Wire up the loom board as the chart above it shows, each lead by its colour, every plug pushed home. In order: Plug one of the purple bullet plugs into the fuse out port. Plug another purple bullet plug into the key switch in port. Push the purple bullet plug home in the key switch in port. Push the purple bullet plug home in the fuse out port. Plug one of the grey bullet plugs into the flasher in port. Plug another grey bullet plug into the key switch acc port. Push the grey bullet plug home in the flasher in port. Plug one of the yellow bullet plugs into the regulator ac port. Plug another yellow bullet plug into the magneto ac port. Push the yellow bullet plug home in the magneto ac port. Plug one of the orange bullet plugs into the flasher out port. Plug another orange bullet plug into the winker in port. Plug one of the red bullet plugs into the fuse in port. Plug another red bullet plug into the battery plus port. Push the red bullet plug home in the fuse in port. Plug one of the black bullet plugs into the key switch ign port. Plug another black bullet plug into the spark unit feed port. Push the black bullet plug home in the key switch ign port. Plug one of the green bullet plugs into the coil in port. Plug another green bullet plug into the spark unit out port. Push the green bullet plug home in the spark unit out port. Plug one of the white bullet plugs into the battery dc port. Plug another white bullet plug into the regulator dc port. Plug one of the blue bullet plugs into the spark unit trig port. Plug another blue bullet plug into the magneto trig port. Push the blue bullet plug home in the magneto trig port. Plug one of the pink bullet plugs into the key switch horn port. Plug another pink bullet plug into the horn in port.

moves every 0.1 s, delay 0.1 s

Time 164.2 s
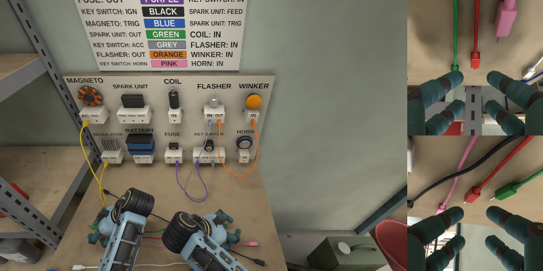C541 R519658316562572533453500588023t518481631i519520631m481519631r481481631e544622250 L417658314431572499501500400024t519520631i519480631m481481631r481519631e446625239 E500541

hold
hold
R502500500 L502499499
hold
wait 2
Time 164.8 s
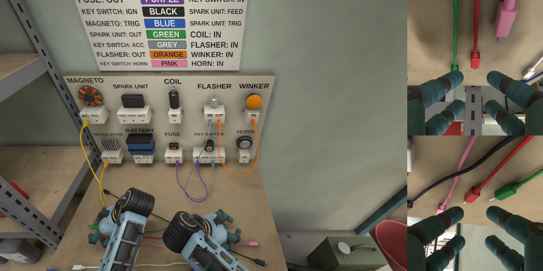C541 R519658316561572533453500588023t518481631i519520631m481519631r481481631e544622250 L417658315431572499501500400024t519520631i519480631m481481631r481519631e446625239 E500541

R503504499502500496500 L497504499500500505500
R505508499505501491500 L494509499500500510500
R506513499505501490500 L493514499500501512500
R505515500505501491500e499498506 L494516499500501510500
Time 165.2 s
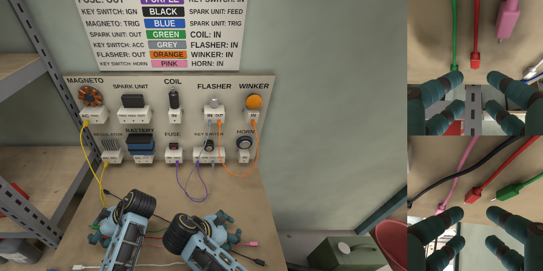C541 R520660316564568534453500588023t518481631i519520631m481519631r481481631e544622250 L416660315427569499501500400024t519520631i519480631m481481631r481519631e445625239 E500541

R504514499e501498506 L497514499
R503510499e501499504 L499510499
R501506499 L501505499
L501502499
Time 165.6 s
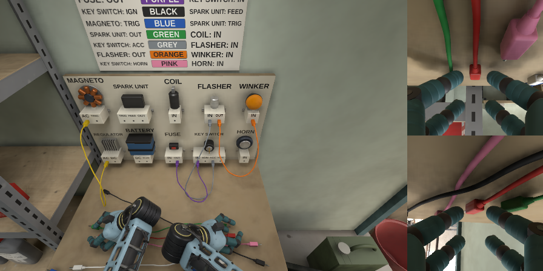C541 R521664316570561537454500589023t518481631i519520631m481519631r481481631e544622251 L414665314421562499501500400024t519520631i519480631m481481631r481519631e444625239 E500541

R500500499
Li500501500
hold
Rt500505500i500495500m500496500r500505500 Lt500495500i500504500m500504500r500495500
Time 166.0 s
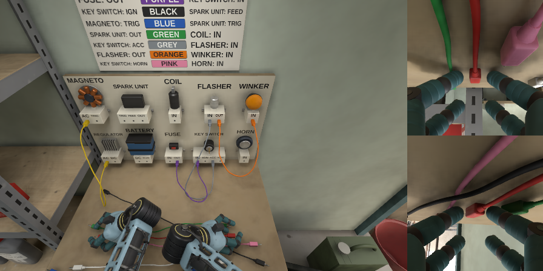C541 R521665316570561537454500589023t518481631i519520631m481519631r481481631e544622251 L414665315422562500501500400024t519520631i519480631m481481631r481519631e444625240 E500541

R500500500 L501500500
R499500501t500505500i500495500m500496500r500505500e500498505 Li500504500m500504500
Rt500505500i500495500m500496500r500505500e501498506 Lt500495500i500505500m500504500r500495500
Rt500505500i500495500m500496500r500505500 Lm500504500r500495500
